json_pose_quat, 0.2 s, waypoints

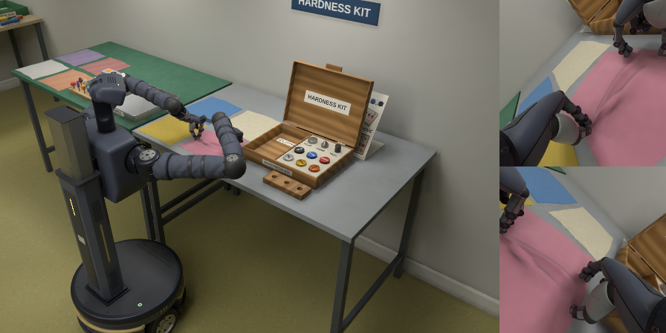R 518 -236 21, 0 0 -100, 98 19 0, 53, tips 15 13 124, 23 80 126, 6 81 125, -10 41 66, -21 39 60. L 502 -34 16, 2 0 -100, -97 24 -2, 0, tips 15 -35 125, 23 -47 125, 7 -49 126, -10 -43 56, -22 -42 51. Base. Camera -839 -1489 1123, 64 54 -55, 64 -77 -1
{"right": {"position": [0.518, -0.236, 0.021], "rotation": [0.001, -0.638, -0.770, 0.001], "gripper": 0.053, "thumb": [0.015, 0.013, 0.124], "index": [0.023, 0.080, 0.126], "middle": [0.006, 0.081, 0.125], "ring": [-0.010, 0.041, 0.066], "little": [-0.021, 0.039, 0.060]}, "left": {"position": [0.502, -0.034, 0.016], "rotation": [0.006, -0.618, 0.786, -0.006], "gripper": 0.000, "thumb": [0.015, -0.035, 0.125], "index": [0.023, -0.047, 0.125], "middle": [0.007, -0.049, 0.126], "ring": [-0.010, -0.043, 0.056], "little": [-0.022, -0.042, 0.051]}, "base": [0.000, 0.000, 0.000]}

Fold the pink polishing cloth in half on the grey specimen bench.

{"right": {"position": [0.519, -0.237, 0.017], "index": [0.023, 0.081, 0.126], "middle": [0.006, 0.080, 0.125], "little": [-0.022, 0.039, 0.059]}, "left": {"position": [0.502, -0.034, 0.014], "thumb": [0.018, -0.065, 0.112], "index": [0.019, -0.034, 0.119], "middle": [0.004, -0.035, 0.118], "little": [-0.021, -0.041, 0.051]}}
